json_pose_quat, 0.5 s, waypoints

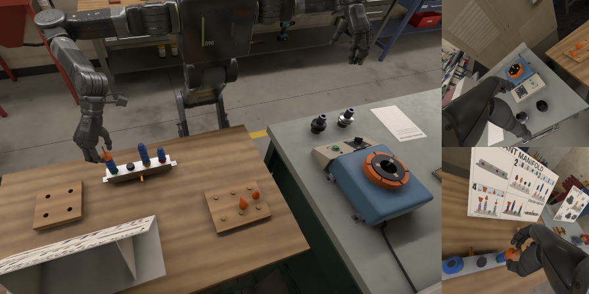R 359 -486 995, 0 9 -100, 81 -58 -5, 33, tips 15 22 124, 24 71 125, 6 70 125, -10 41 66, -22 40 59. L 333 350 1224, 0 0 -100, -100 0 0, 96, tips 15 12 123, 21 -106 124, 4 -106 125, -13 -107 122, -28 -104 102. Base. Camera 917 -317 1640, -57 25 -78, 33 94 6
{"right": {"position": [0.359, -0.486, 0.995], "rotation": [0.042, -0.888, -0.458, -0.022], "gripper": 0.033, "thumb": [0.015, 0.022, 0.124], "index": [0.024, 0.071, 0.125], "middle": [0.006, 0.070, 0.125], "ring": [-0.010, 0.041, 0.066], "little": [-0.022, 0.040, 0.059]}, "left": {"position": [0.333, 0.350, 1.224], "rotation": [0.000, 0.707, -0.707, -0.001], "gripper": 0.096, "thumb": [0.015, 0.012, 0.123], "index": [0.021, -0.106, 0.124], "middle": [0.004, -0.106, 0.125], "ring": [-0.013, -0.107, 0.122], "little": [-0.028, -0.104, 0.102]}, "base": [0.000, 0.000, 0.000]}

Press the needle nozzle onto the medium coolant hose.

{"right": {"position": [0.358, -0.486, 0.997], "rotation": [0.001, -0.889, -0.458, 0.000], "gripper": 0.014, "thumb": [0.015, 0.033, 0.124], "index": [0.024, 0.061, 0.126], "middle": [0.006, 0.061, 0.125], "little": [-0.021, 0.039, 0.060]}}
